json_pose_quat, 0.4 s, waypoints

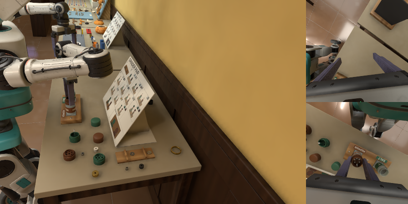R 290 -115 99, 0 0 -100, 5 100 0, 46. L 420 300 183, 0 0 -100, 93 37 0, 128. Base. Camera -9 -1070 693, 56 65 -51, 79 -60 11
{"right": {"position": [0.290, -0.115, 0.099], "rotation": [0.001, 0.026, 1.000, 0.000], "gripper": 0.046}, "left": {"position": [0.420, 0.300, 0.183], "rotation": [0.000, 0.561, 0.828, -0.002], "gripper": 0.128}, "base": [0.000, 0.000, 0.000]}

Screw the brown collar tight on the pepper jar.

{"right": {"rotation": [0.001, 0.469, 0.883, -0.001], "gripper": 0.039}}
